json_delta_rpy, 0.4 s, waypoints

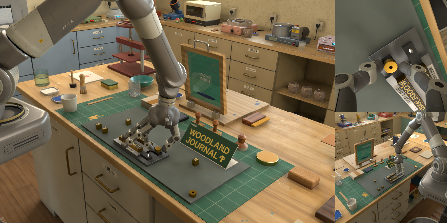R 517 -182 52, -10 11 -99, -67 73 15, 27, tips 0 -26 176, 30 124 157, 0 24 178, -30 123 159. Base. Camera -332 -832 693, 74 53 -42, 59 -81 2

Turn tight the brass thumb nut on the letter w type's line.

{"arm": {"position": {"x": 0.2, "y": 0.4, "z": 0.2}, "rotation": {"roll": 0.0, "pitch": 0.0, "yaw": -0.6}, "grip": 0.12, "thumb": {"thumb_x": 0.0, "thumb_y": 5.0, "thumb_z": 0.0}, "index": {"index_x": 0.0, "index_y": 0.8, "index_z": 0.1}, "middle": {"middle_x": 0.0, "middle_y": -5.0, "middle_z": 0.0}, "ring": {"ring_x": 0.0, "ring_y": 2.6, "ring_z": -2.6}}}
